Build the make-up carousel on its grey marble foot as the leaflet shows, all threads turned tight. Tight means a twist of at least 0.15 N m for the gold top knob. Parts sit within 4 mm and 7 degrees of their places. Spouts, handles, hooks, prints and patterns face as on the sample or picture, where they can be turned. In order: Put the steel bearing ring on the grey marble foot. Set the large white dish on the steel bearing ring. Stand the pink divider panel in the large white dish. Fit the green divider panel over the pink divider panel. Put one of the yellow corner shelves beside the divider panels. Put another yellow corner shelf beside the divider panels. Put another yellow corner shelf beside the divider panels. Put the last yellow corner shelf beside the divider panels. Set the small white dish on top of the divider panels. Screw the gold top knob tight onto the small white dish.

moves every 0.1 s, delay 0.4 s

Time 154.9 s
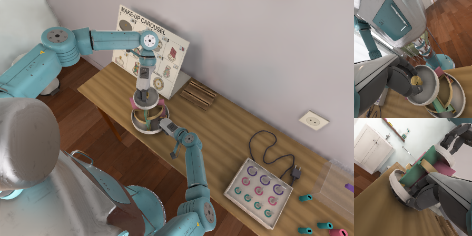C562 R485720354469588535442453566001t515536624i523552625m507552624e517668255 L469674371500600500491500600033t515477625i524429626m506429625e405613374

L500500499500453499500e468477499
L500500499500458499500
L500500499499464499500
L500499499499468500500
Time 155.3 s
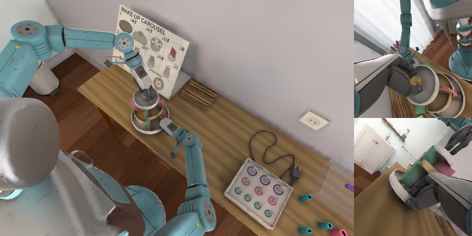C562 R485720354469588535442453566001t515536624i523552625m507552624e517668255 L469674371500600501422499562033t515477625i524429626m506430625e384610377

Re500500499 L500500498499469500500e495495499
L501500498500467500500e492515501
Re500501499 L501500500500464500500e495526501
L501499502500462500500e503527501
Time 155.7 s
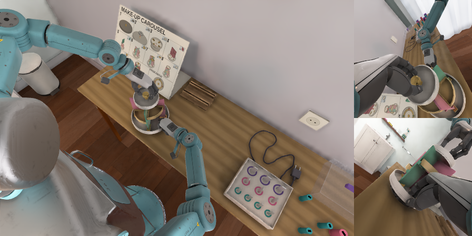C562 R485720354469588535442453566001t515536624i523552625m507552624e517668255 L469674371500600500402500517033t515477625i524429626m506430625e379602376

L501499502500455499500
L501500501500448499500
L502500500501444499500e544507501
L502500500500443500500t500497500i500503500m500502500
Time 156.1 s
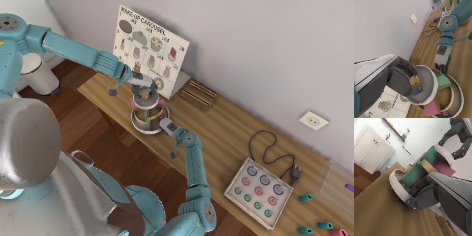C562 R485720354469588535442453566001t515536624i523552625m507552624e517667255 L469674370499600500408499462033t515477625i524429626m506430625e377608376

L501500501500443501500t500494500i500506500m500505500
L500500500500445501500i500506500e550507491
L500500499500462501500t500498500i500502500m500502500e536497492
L500500499t500498499i500501499
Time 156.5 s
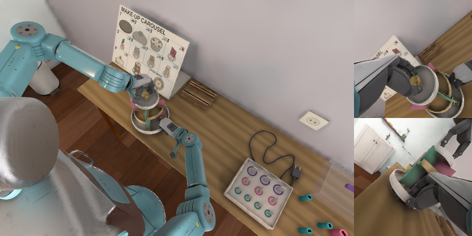C562 R485720354469588535442453566001t515536624i523552625m507552624e516667255 L469674370501600500453500412033t515477625i524429626m506430625e388612377

L499501500500514501500m500501499e491490503
L499501500500540500500t500497499i500502499m500502499
L499500500500553500500i500502500
L499500500501557500500
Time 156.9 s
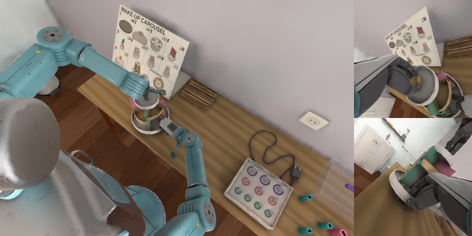C562 R485720354469588535442453566001t515536624i523552625m507552624e517668255 L470674370501600500516500401024t515472624i524435625m506433626e407614374

L499500499501557500500t499498500
L499500499500557500500
L499500500499552500500e467488498
L500500500499546500500e484480498
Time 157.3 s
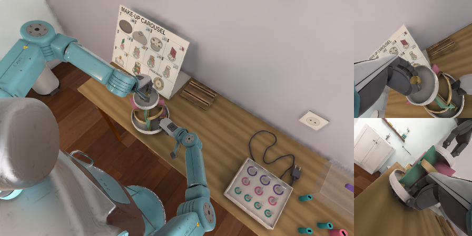C562 R485720354469588535442453566001t515536624i523552625m507552624e517668255 L469674370500600500460500408023t516472624i524435625m506433625e396611376

L500500500500541500500e497476498
Re500501499 L500500501500536499500
L500500502500533499500e502495500
L500500501500532500500
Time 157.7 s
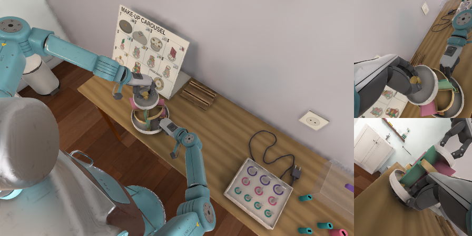C562 R485720354469588535442453566001t515536624i523552625m507552624e517668255 L469674370499600500404499472022t515472624i524436625m506433625e377605376

L500500501500534500500
L500501500500539500500
L500500500500543500500
L500500499500548500500
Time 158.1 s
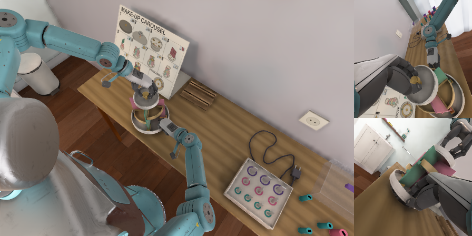C562 R485720354469588535441453566001t515536624i523552625m507552624e516667255 L469674371500600500402500521023t515472624i524436625m506433625e378602376

L500500500500553500500e544510498
L501500500500556500500
L501500500501557500500
L500500500501557500500e555501486
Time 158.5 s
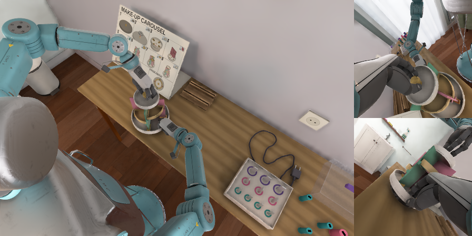C562 R485720354469588535442453566001t515536624i523552625m507552624e516667255 L469674371500600500432500574023t515472624i524436625m506433625e387611377

L500500500501557500500
L501500500501557500500
L501500500502557501500e538494481
L500500501502557501500
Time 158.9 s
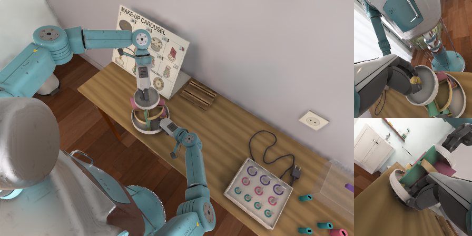C562 R485720354469588535442453566001t515536624i523552625m507552624e517668255 L469674371501600499508501600023t516472624i524436625m506434625e409614373

L500500501502556500500
L501500501502539500500t500499500e509492495
L501500501502518500500t500501500i500499500m500499500
L500500501
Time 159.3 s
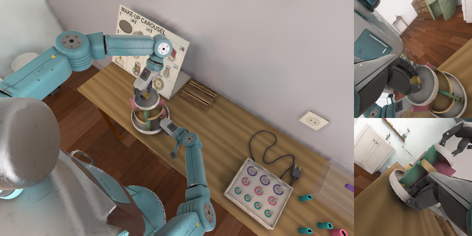C562 R485720354469588535442453566001t515536624i523552625m507552624e517668255 L469674370501600499579500561023t516472624i524436625m506434625e425612366

Lt499502500i500498500m500497500
Lt499502500i500497500m500497500
Lt499503500i500497500m500497500
Li500496500m500499500
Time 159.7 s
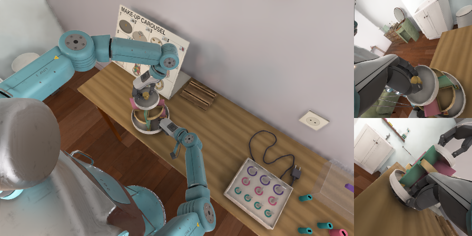C562 R485720354469588535442453566001t515536624i523552625m507552624e517668255 L469674371501600500596500530025t517473625i524435625m506433625e427610365

L500500500500495500500m500499500
L500500500500475500500
L499500500500456500500e491507506
L499500501500447500500
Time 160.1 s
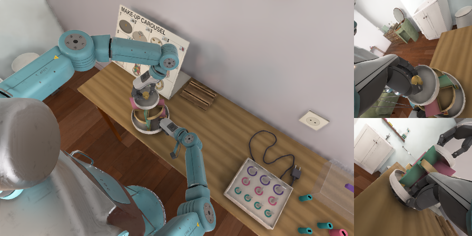C562 R485720354469588535442453566001t515536624i523552625m507552624e517668255 L469674371501600500595499530030t516476625i524431625m506430625e427610365

L499500500499446500500e473504514
L499501500499446500500
L499500500500446500500t499500500
L499500500500445500500e448499517
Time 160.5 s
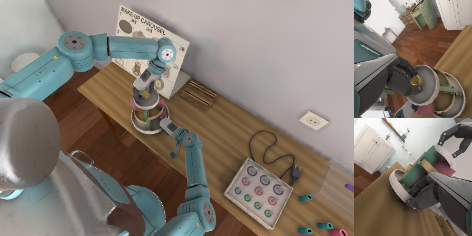C562 R485720354469588535442453566001t515536624i523552625m507552624e517668255 L469674371501600501567499575032t516477625i524430625m506429625e423612367

L500499499499445499500
L500499499499445499500e446494510
L499500499500446499500t500496500i500503500m500503500
L499500499500447500500t500494500i500509500m500508500e455486502
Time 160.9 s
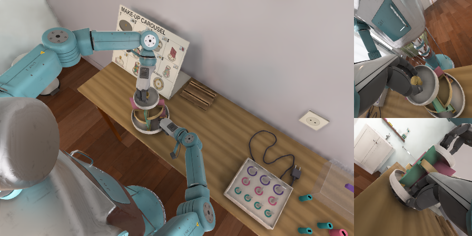C562 R485720354469588535442453566001t515536624i523552625m507552624e516668255 L469674371500600501493499600032t515477625i524430625m506429625e406613374

L500500499500451499500t500494500i500510500m500510500e468479500
L501500499499469499500t500495500i499505500m500505500
Rt502511496i500497499m499492495 L501500499499488499500t501494498i499502499m500502499
Lt503481494i498506498m500507497
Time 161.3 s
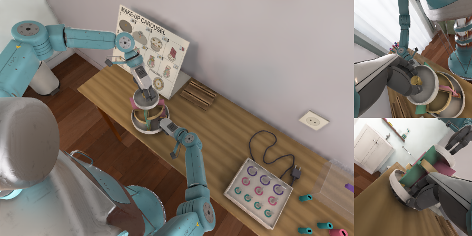C562 R485720354469588535442453566001t515536624i523552625m507552624e516668255 L469674371500600501430499571029t515475625i524431625m506431625e389611377

L500500500500504500500t505470489i498512496m499513494
L500500501500520500500t505468487i498515495m499515493
L500500500500537500500t504468487i498516494m499516493e524514501
L500500500500546500500
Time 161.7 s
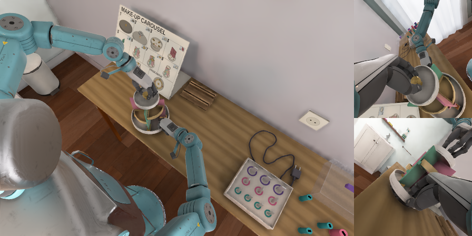C562 R485720354469588535441453566001t515536624i524552625m507552624e517668255 L469674371500600500408500540021t514472624i524437625m506435626e380605377

L501500500500548500500
L501500500501548500500e546507495
L501500500501545500500
L500500499500529500500
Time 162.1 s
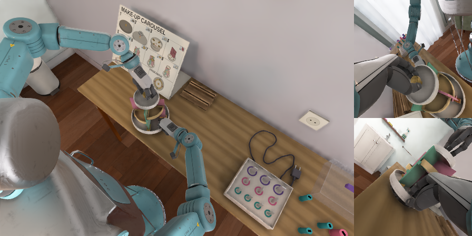C562 R485720354469588535442453566001t515536624i524552625m507552624e517668255 L469674371500600500429500570019t516470624i525437625m506436625e384609377

hold
hold
Lt498469487
L500500500501504500500
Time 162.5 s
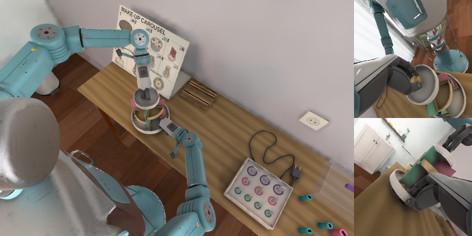C562 R485720354469588535442453566001t515536624i524552626m507552624e517668255 L469674371501600499486501599018t518470624i525437625m506437625e402612375

L500500501501521500500
L500500501501539500500e537499488
L501500500500548501500
L501500500500547501500
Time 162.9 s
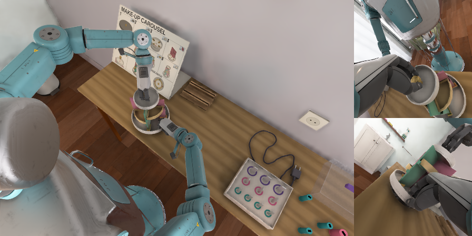C562 R485720354469588535442453566001t515536624i524552626m507552624e517668255 L469674371501600500491500600018t518470624i525437625m506437625e405613374

Rt500511497 L500500500500530501500t496469487m500513494
L500500500500512500500
Lt493469487i497517494
hold
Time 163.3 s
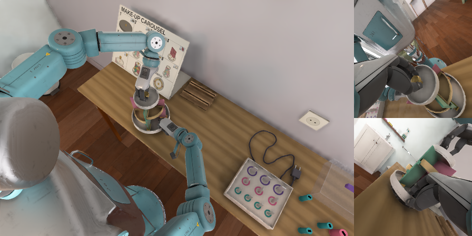C562 R485720354469588535442453566001t516536624i524553626m506552624e516668255 L469674371501600500550500587018t521470624i525437625m505438625e421613368

Lt492469487
L499500500500506500500e504496499
L499500500501523500500t491469487
L500500499501533500500
L501500499500523501500t490469487i497516494
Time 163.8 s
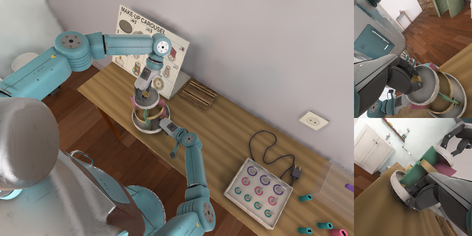C562 R485720354469588535442453566001t515536624i524553626m506552624e516668255 L469674371501600500558500581018t521470624i525437625m505438625e422613367

L500500500500509501500
Lt489469487
hold
L500501501499501501500t488470487
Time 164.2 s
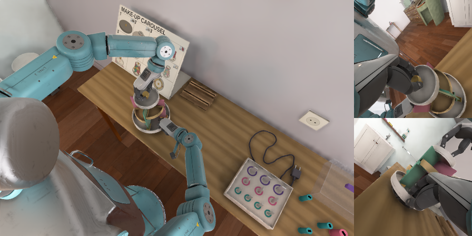C562 R485720353469588535442453566001t516537624i525553626m506552624e517668255 L469674371501600500580499560017t521470624i525437625m505438625e426611365

L503501503498501502500
R501500500500501500500 L504501504497501502500
L505501504497501503500t487470487
Rt499507498i499496499m499495498 L504501503497501503500t493480493i498511497m500508497
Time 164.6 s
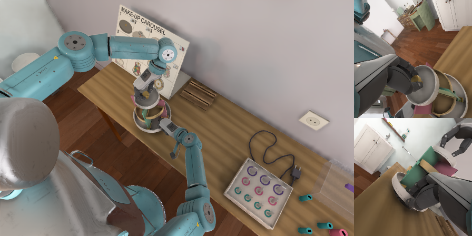C562 R484720354469588535442453566001t516537624i525554626m506551624e517668255 L469674371501600501582499557018t521470624i524437625m505438625e427612365

Rt500502500i500499500m500499500 L503501501t498495499i500503499m500502499
Rt500499500i500501500m500501500 L501501501500502501500t500501500i500499500m500499500
Rt500499500i500501500 L500501500500502500500t500502500i500499500
Rt500498499i500502499m500502499 L500501500500502500500t499502500i500498500m500498500
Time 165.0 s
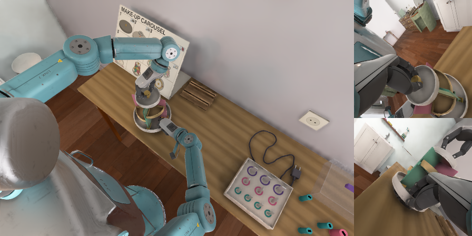C562 R484720353469588535442453567001t516536624i525554626m506551624e517668255 L471674373497600497582504558018t520470624i524437625m505438625e433614361

R500500500500501501500t500497499i500503499m500502499 Lt499502500i500498500m500498500
Rt499493500i499509499m500509500 L500500500t497506500i500494500m501493500
R500500500500499500500t499493500i499509500m500510501 L500500500500499500500t496512500i500490500m501487500
R500498500t499496500 L500497500t496509500m501490500e500494500
